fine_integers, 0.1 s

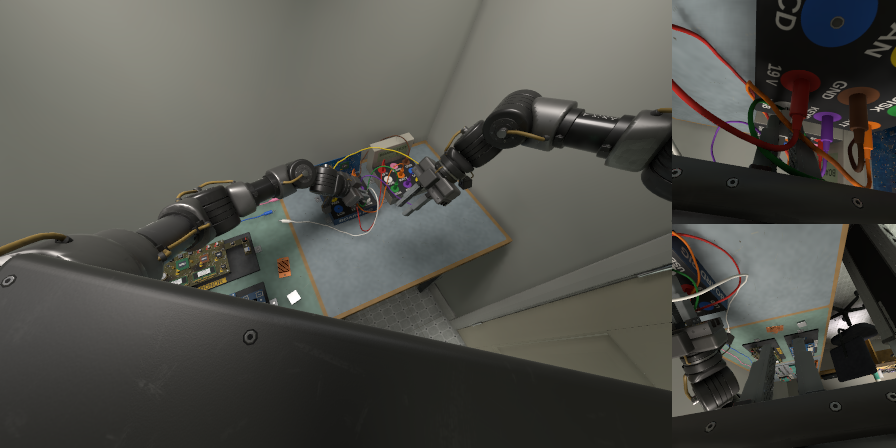R 493 -89 235, -36 53 -77, -82 -57 0, 21. L 633 20 72, 42 -56 -71, 80 60 1, 12. Base. Head 12 60. Camera 113 14 759, 49 10 -87, 20 -98 0
49252,-8857,23481,-23756,12491,8605,2068,63340,2049,7151,10835,21479,-4391,1165,0,0,0,2017,10501

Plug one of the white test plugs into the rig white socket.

49407,-8873,23413,-23751,12497,8629,2068,63365,2042,6941,10878,21584,-4391,0,5,0,0,2015,10500
